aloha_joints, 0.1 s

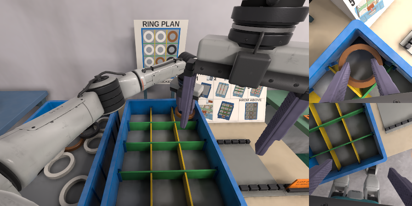R joints 112 8 -75 89 -68 108 -93, 371 16 1088, 0 0 -100, 0 -100 0, 128. L joints 84 13 -74 44 71 -84 20, 679 154 871, 21 -2 -98, -17 -98 -1, 48. Torso joints 306. Base. Camera 148 41 1291, 72 38 -58, 47 -89 0
[1.457, 0.229, -1.297, 0.776, 1.230, -1.464, 0.346, 0.38, 1.947, 0.144, -1.308, 1.547, -1.187, 1.877, -1.629, 1.00, 0.306, 0.000, 0.000, 0.000]

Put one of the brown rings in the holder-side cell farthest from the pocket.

[1.415, 0.229, -1.293, 0.765, 1.220, -1.422, 0.337, 0.40, 1.948, 0.144, -1.307, 1.548, -1.187, 1.877, -1.628, 1.00, 0.306, 0.000, 0.000, 0.000]
